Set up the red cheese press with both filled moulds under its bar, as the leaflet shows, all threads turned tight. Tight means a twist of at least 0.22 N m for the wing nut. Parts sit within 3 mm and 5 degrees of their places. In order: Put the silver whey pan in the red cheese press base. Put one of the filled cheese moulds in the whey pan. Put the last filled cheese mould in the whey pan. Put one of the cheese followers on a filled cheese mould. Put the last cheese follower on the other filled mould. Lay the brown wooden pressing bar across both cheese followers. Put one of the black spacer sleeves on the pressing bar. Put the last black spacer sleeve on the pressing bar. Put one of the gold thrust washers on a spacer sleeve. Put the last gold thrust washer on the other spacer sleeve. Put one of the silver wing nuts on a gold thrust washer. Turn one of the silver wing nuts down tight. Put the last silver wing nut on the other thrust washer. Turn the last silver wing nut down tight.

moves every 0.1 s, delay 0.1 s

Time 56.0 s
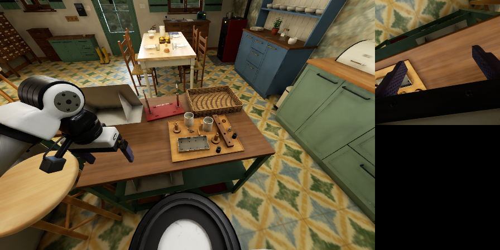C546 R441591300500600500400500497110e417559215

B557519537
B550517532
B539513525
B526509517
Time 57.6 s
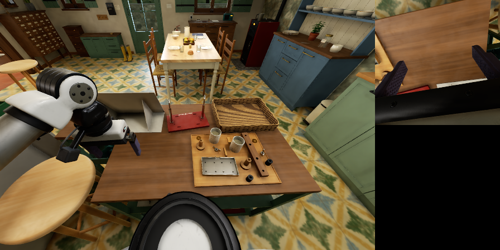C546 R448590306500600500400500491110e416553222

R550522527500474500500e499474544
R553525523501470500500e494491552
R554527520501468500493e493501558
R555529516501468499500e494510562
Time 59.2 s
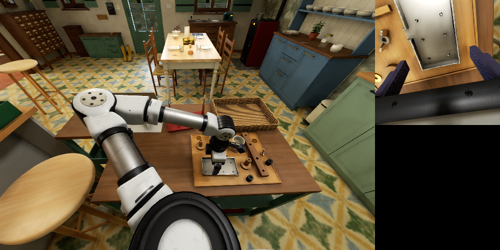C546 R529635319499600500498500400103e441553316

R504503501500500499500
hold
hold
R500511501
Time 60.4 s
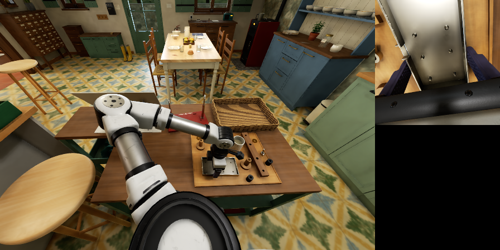C546 R532648320500600500498500400090e445561322

R500501500500500500490
R500501500500500500490
hold
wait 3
R500489500
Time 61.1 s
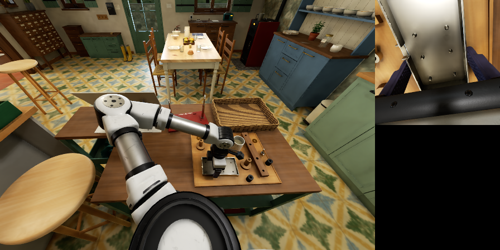C546 R532648320500600500498500400090e445561322

R499476501
R495460507
R490451516500498499500
R481454530500496499500
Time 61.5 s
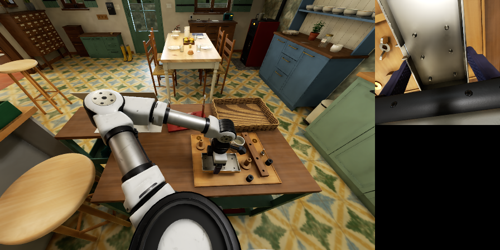C546 R530637322500600500498500400090e444556319

R474463541500495500500
R469474549500495500500
R468481552500494500500
R467487553500494500500
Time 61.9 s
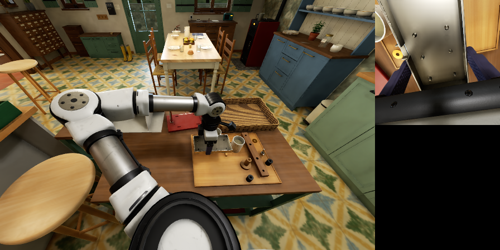C546 R520623339500600499504499400090e436550310

R467491554500494500500
R468496555500494500500
R468500556501494501500
R469505556501495501500
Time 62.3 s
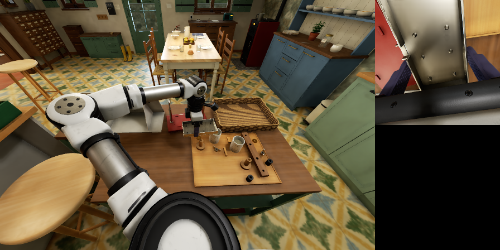C546 R507620361501600499513499401090e433552308

R472511555501495500500
R477521553
R482530550
R487538545
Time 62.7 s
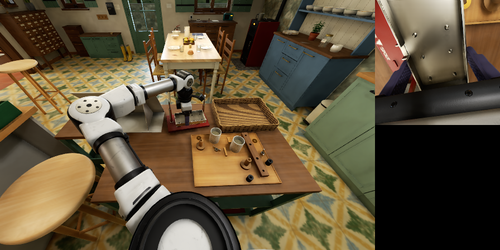C546 R496626384501600499519499402090e437557314

R491539540501500501500
R495532531
R497522521
R499511511501500500500
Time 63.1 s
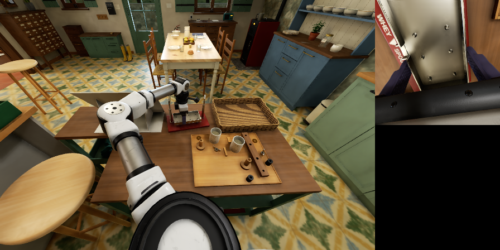C546 R493640399500600499519499402090e444568322

hold
hold
hold
hold
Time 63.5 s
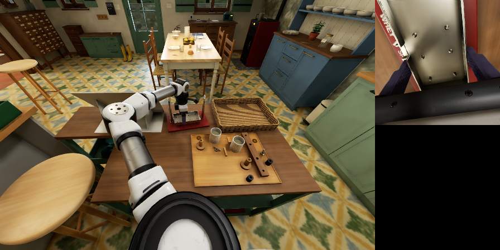C546 R492642401500600500519500402090e446570324

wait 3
R503500501
R505502502500500499500
hold
hold
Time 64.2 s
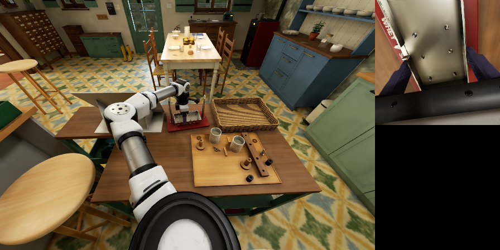C546 R494642401500600500519499402090e446570324

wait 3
R500500500
R499502500
R499504500
R500504500
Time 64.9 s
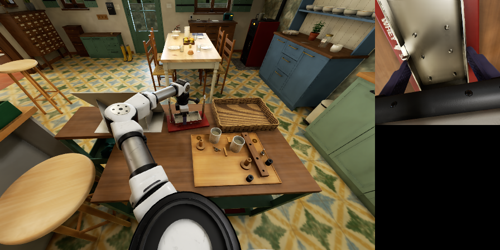C546 R494643401500600500519500402090e447571325

R500504500
R500504500
R500503500
hold
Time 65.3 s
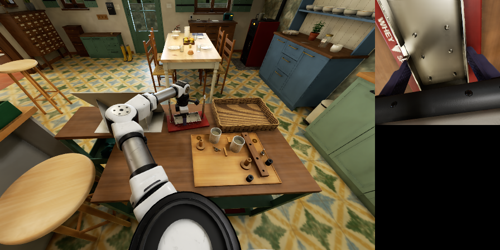C546 R493645401500600500519499402090e447572325

hold
R500502500500500500511
hold
hold
hold
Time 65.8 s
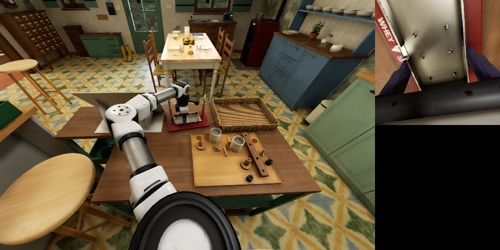C546 R493645401500600500519500402098e447572325

hold
hold
R501493500
R501482499
R508470494
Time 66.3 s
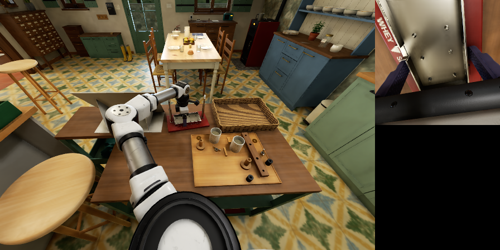C546 R494645401500600500519500402101e447571325

R521462485
R535462476
R544468469
R548476465
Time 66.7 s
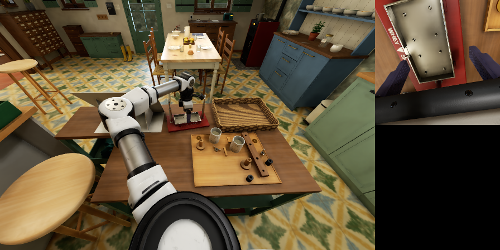C546 R501631396500600500519500402101e446563323

R551482464
R552486463499500499473
R553489463
R553492462
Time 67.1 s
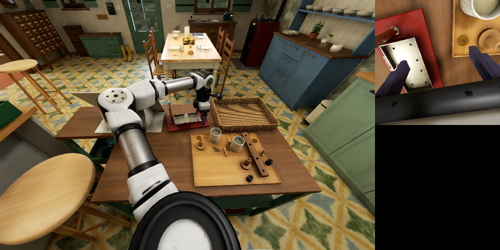C546 R521623381500600500519500402101e450557324

R553495462500500500500
R553497462
R554500462
R552504463
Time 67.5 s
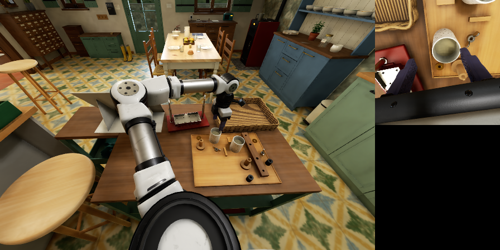C546 R543620365500600500519500402074e460553329

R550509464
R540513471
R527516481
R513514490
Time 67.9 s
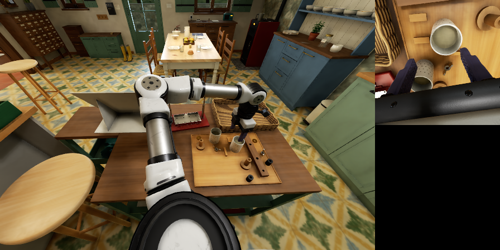C546 R562624350500600500519500402074e474553334

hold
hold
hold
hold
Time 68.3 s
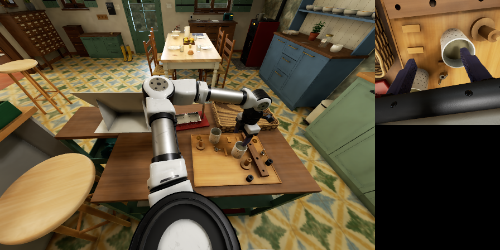C546 R566627348500600500519500402074e477554335

R500500491
R501500482
R501500478
R500500480
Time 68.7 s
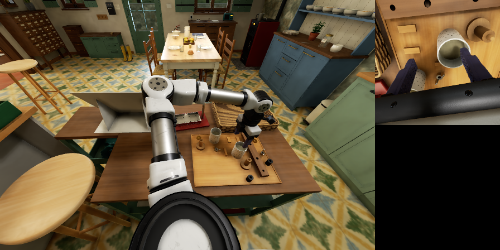C546 R566627344500600500519500402074e476554335

R500500488
hold
hold
R500500500
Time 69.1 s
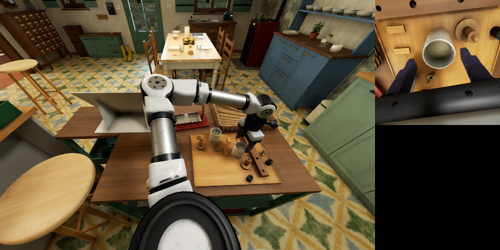C546 R566627339500600500519500402074e476553335

R500500499500501500500
R500501499500506500500
R500504499500511500500
R499510499500512500500
R499516499500510500500
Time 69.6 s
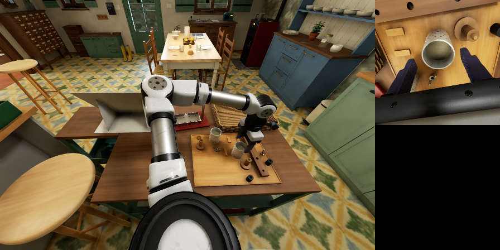C546 R566628338500600500512500401074e476553335

R500518499500506500500
R500516499500503500460
R500511500500501500460
R500506500500500500460
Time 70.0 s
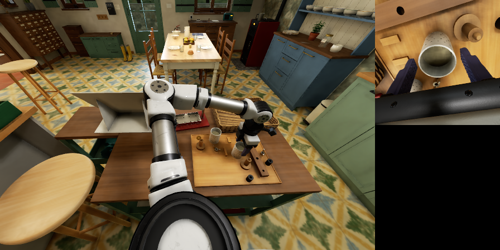C546 R566634338500600500502500400074e476557336

hold
hold
hold
hold
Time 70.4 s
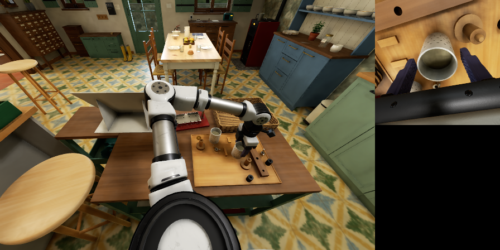C546 R566636338500600500502500400074e477558336

R500500500500500500460
R500500500500500500490
R500500500500500500490
R500500500500500500490
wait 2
R499489500
R496476501
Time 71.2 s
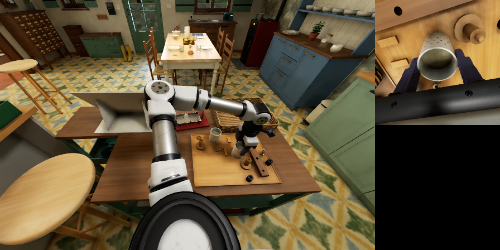C546 R566636338500600500502500400057e477558336

R488461505
R478453510500501500500
R467454517500502500500
R459461524500502500500
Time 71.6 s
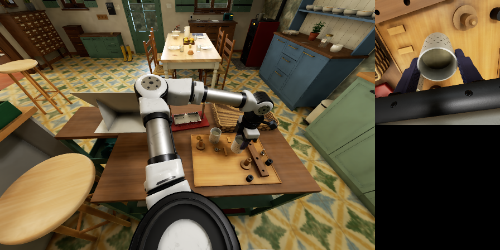C546 R561622340500600500501500400057e471551333

R454471531500502500500
R453478535500502500500
R453486539500502501500
R455491543500502501500
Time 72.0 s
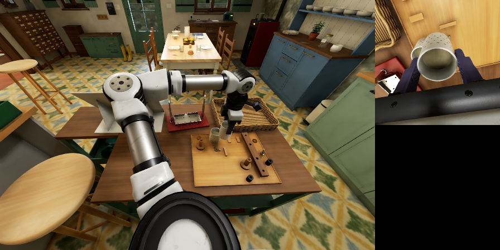C546 R543609352501600500498500400057e456548325

R457497546500503501500
R459502548500503500500
R463507551500502500500
R466512553500502500500
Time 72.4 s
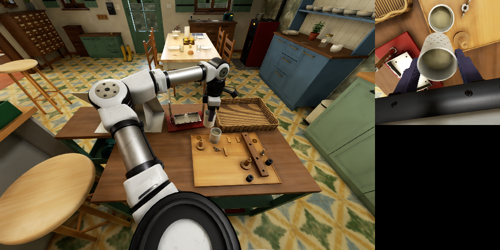C546 R526607370500600499494499400057e449551322

R472518553
R476523552501502501500
R482530547501502501500
R487535540501502500500
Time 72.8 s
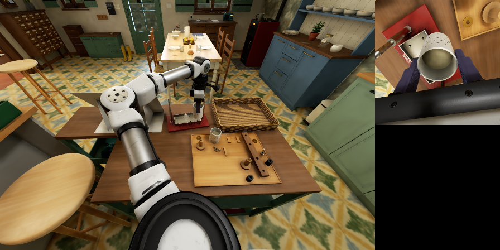C546 R514614392501600499491499400057e452557326

R493533527501501500500
R498526514
R501514504
hold
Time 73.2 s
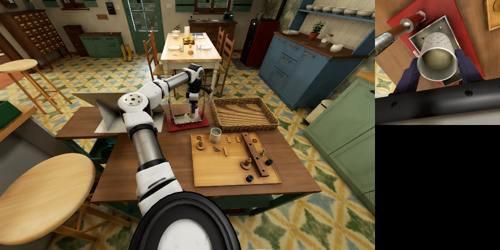C546 R510626404500600499490499401057e457565330

hold
hold
R500500501
R500502501
R500504500
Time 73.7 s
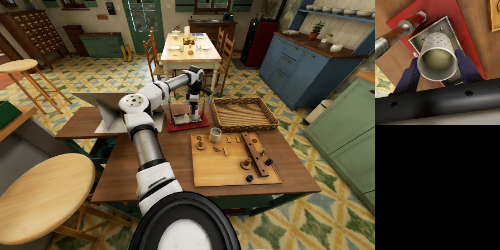C546 R510627404500600500490500401057e457566330

R501506499
R500506500501500500500
R500506500
R500505500
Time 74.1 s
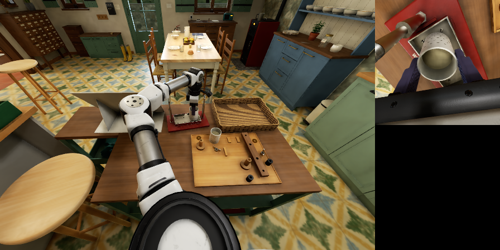C546 R510630404500600500490500401057e457567331

R500505499
R500506500
hold
R500499500
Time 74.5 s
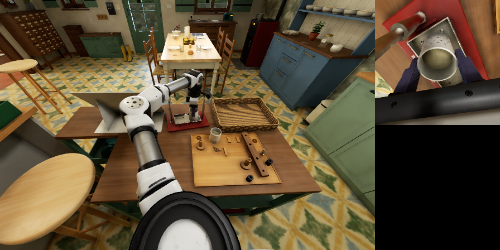C546 R510632404500600500490500401057e457568331

hold
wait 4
R500500500500500500512
hold
hold
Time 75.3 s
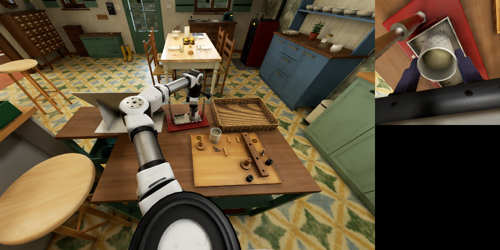C546 R510632404500600501490501401057e457568330

hold
hold
hold
hold
R500490499
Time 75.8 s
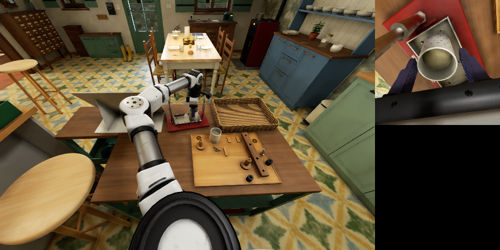C546 R510632404500600501490501401069e457568331

R500477497
R498465484
R496462468500500500505
R504471452
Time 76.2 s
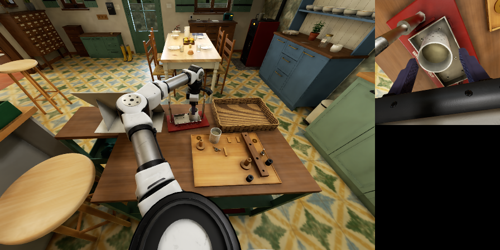C546 R510624402500600501490501401069e455564329

R515487442
R531503443
R543513451
R551518459
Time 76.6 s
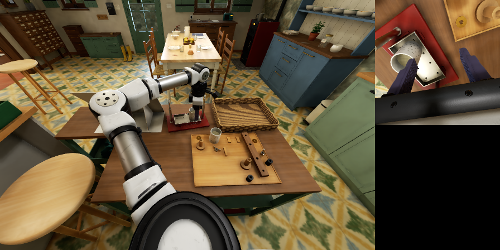C546 R515617381500600501490501401074e446557321

R552521465
R543519472
R529515479
R514508488
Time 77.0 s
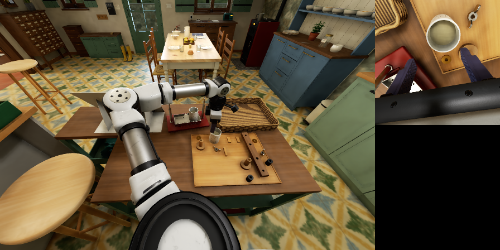C546 R534625366500600501490501401074e453558326

R505503495
R501501499
hold
hold
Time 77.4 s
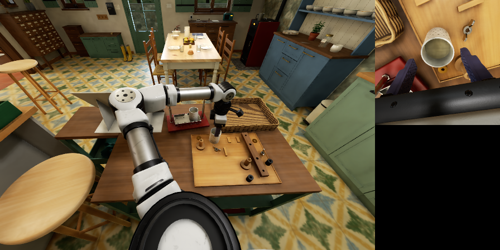C546 R538627363500600500490500401074e454559328

hold
hold
R499500501
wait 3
R501508499
R502516499
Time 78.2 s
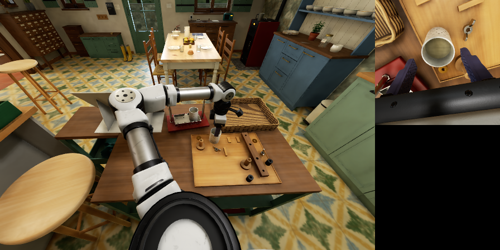C546 R538627363500600500490500401074e454559328

R502520499
R501518500500500500460
R500513499500500500460
R500507499500500500460
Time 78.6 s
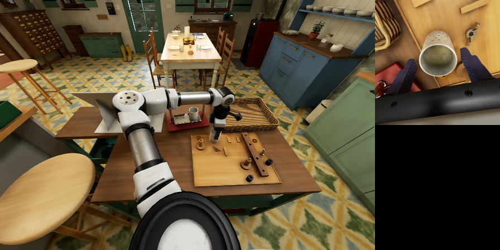C546 R538634363500600500490500401074e455562329

hold
R500500501500500500460
R500500501500500500490
R500500500500500500490
